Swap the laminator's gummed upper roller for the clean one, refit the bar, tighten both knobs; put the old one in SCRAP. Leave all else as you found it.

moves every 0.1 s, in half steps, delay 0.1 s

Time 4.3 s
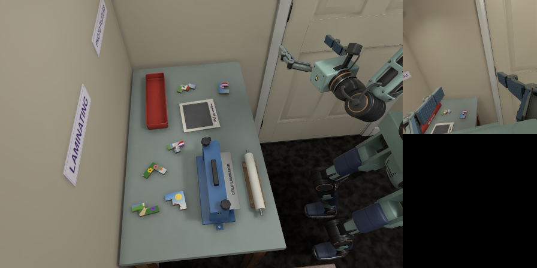C555 R574637427473510596596498527138e646563385

hold
B505498500
B517493500
B531486501
B539482501
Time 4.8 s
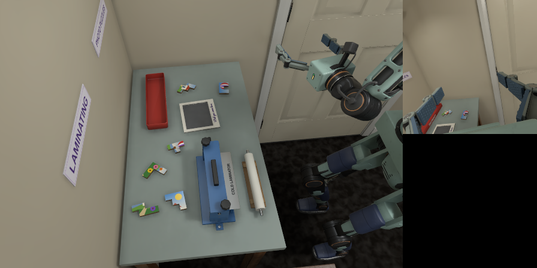C555 R570636429473509596596499528138e643563386

B538483500
B529488500
B515494500
hold
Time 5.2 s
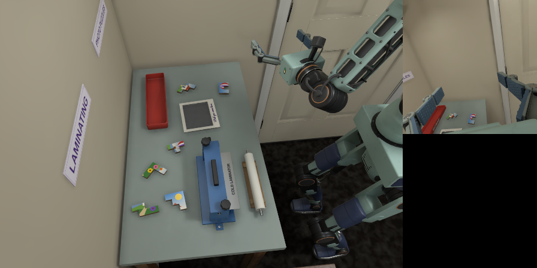C555 R554637435473510596596498527138e627563392

hold
hold
hold
hold
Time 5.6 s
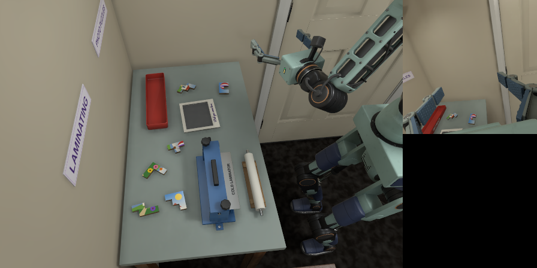C555 R554637435473510596596498527138e626563393

hold
hold
R500504500497502503500
R503514501490506508500
R503524501484512513500e487504501
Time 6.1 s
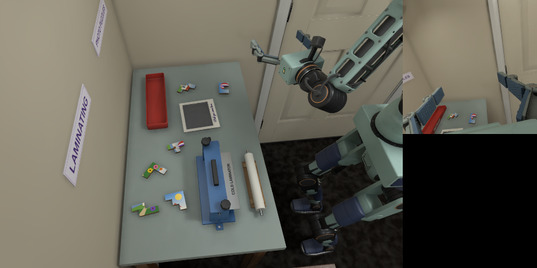C555 R555637435474511596597501526138e626563393

R504534500478518520500e481506497
R506546498473526529500e475508497
R508556492469532535500e471510497
R508564484464538539500e467512494
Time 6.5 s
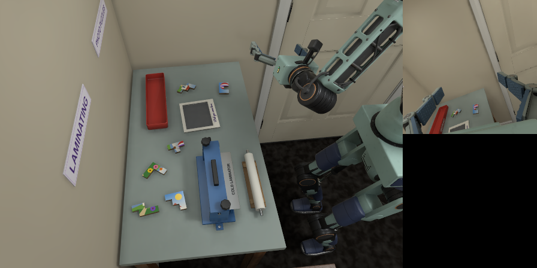C555 R556646435487524596597522508138e622565393

R507570471464546543500e464514491
R506574456464552550500e460516487
R499580442466560553500e457518481
R494578429467568555500e456522473
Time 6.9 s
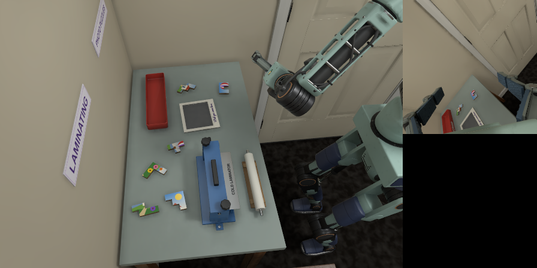C555 R557662427509548587578551464138e613568391

R486576415469574556500e458522468
R477570403474576557500e458524463
R467566390478580557500e460526456
R454560380482584555500e464528450
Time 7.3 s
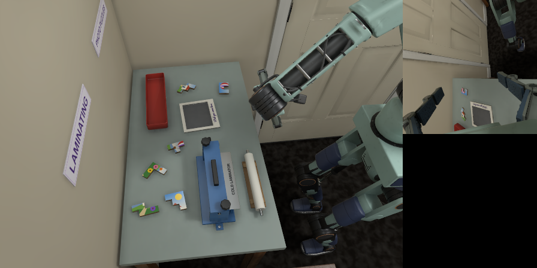C555 R553678407527572564518562424138e603573384

R443550374483584553500e467528447
R434542369482584551500e474528444
R428530370484580546500e480526443
R423522370484578544500e484526442
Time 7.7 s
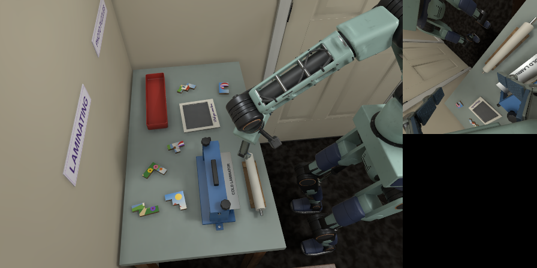C555 R540689380528589537446547430138e596580371

R423512370484572539500e491524443
R430502380484564533500e496522450
R432496385483558531500e500520452
R439492396483550527500e503516455
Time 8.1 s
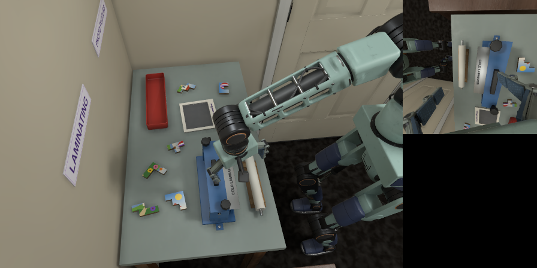C555 R523691352515598516407519467138e593586359

R452488412485540521500e504512464
R461488423485532517500e505510472
R471490443488522512500e506508478
R480492463492514508500
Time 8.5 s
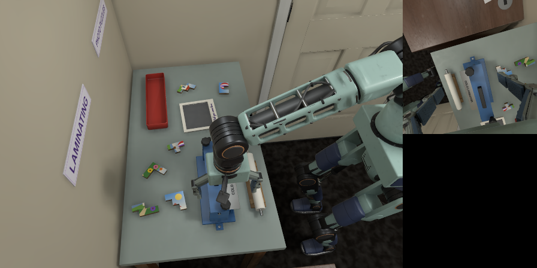C555 R513689333503600503400503494138e593590350

R492496482495508504500
hold
hold
R500500500
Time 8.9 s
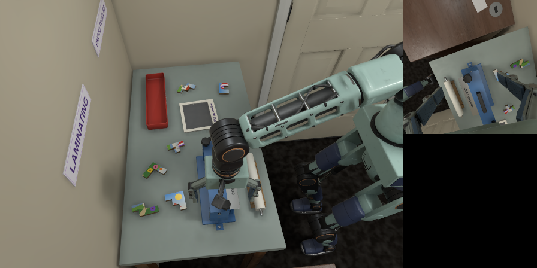C555 R511688329500600500400500499138e593590348

hold
R501506502500510500460
R507518506500536500460
R510532509500566500460
R513544510499594498460
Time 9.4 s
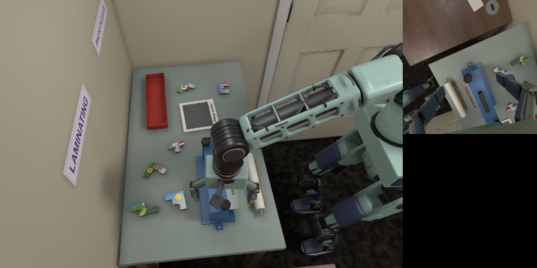C555 R512689330500600500401500511127e594590347

R512546508499608498460
R507540506499614498460
R501532502500606500465
R500526500502590499500
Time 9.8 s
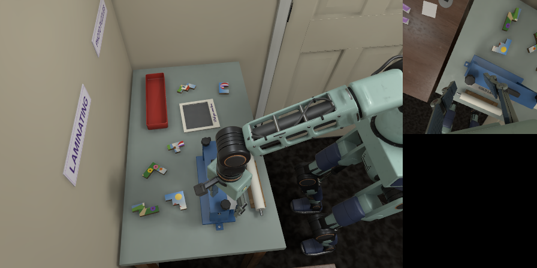C555 R514699331500600500437500578070e595593341

R499518498499564498500
R500508500500530500500
hold
R499500498500500500500
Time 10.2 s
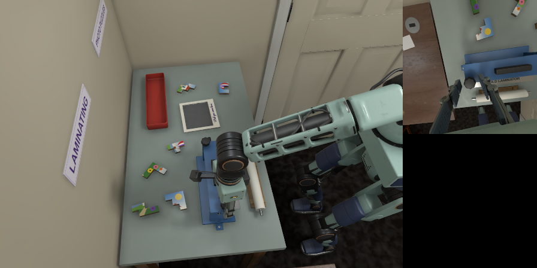C555 R514703332500600500481500598050e595597337

hold
R500500500
hold
hold
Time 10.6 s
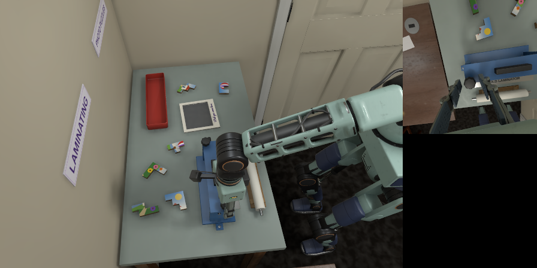C555 R514703331500600500481500598050e595597337

hold
R500498500
R500498500500502500466
R500498500
hold
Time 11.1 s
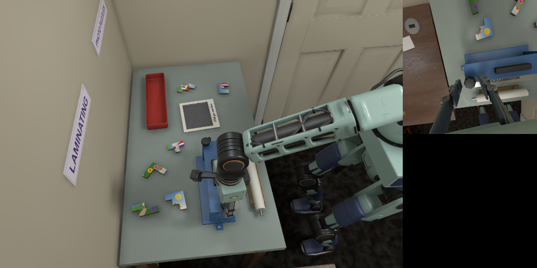C555 R514702331500600500482500598044e595597337

hold
hold
hold
R500500500500492500500
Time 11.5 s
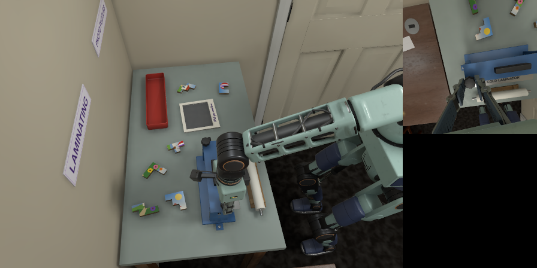C555 R514702331500600500482500598028e595597337

R500500500500456500500
R500500500501416502500
R500498500501398502500
R500498500501396502500
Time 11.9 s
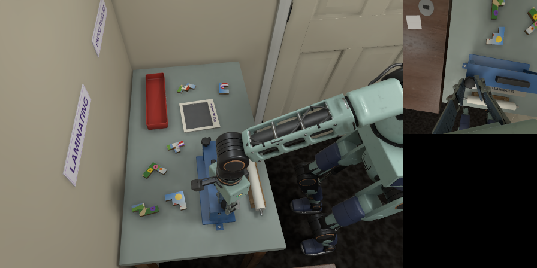C555 R514702331500600500443500582028e594595340

R500498500501396502500
R500498500501396502500
R500498500499398503500
R500498500499396503500
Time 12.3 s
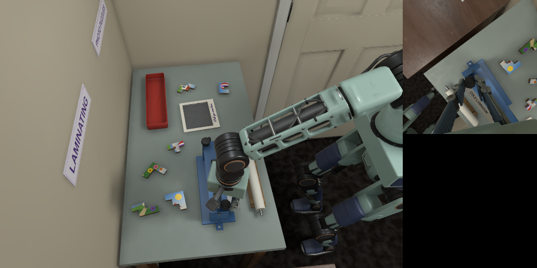C555 R514702331501600500402501518028e592593345

R501498502500394504500
R501498502500398504500
R501498502499398503500
R501498502499396503500
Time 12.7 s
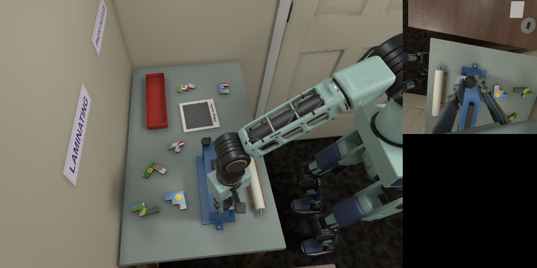C555 R514702331501600500418501442028e590592351

R501498502499398503500
R501498502499396503500
R501498502499396503500
R501498502499398503500
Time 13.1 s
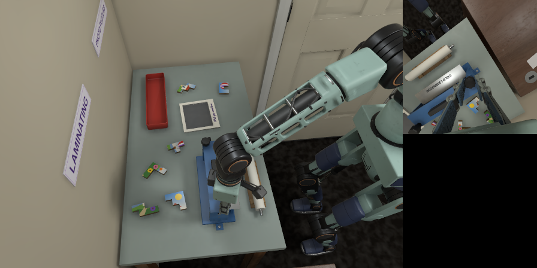C555 R514702331500600501483501401028e588591357

R501498502498398501500
R501496502500398500500
R501496502500396500500
R501496502500396500500
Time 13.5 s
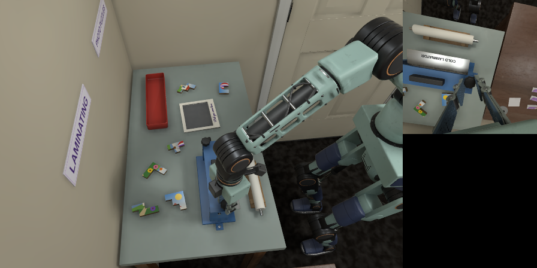C555 R514702331500600500558500419028e586591363

R501496502501396502500
R501496502501396502500
R501496502501396502500
R501496502501394502500
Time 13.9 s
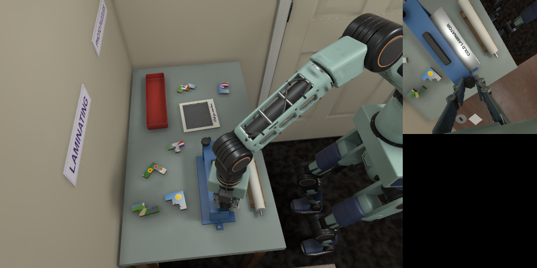C555 R514702331500600500599499483028e584592369

R501496502501396502500
R501496502501396502500
R501496502501396502500
R502496504501398502500
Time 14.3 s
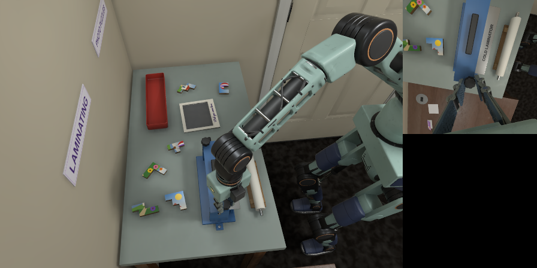C555 R514702331501600500581499559028e581594374

R500496504501398502500
R500496504501396502500
R500496504499396503500
R500496504501394502500
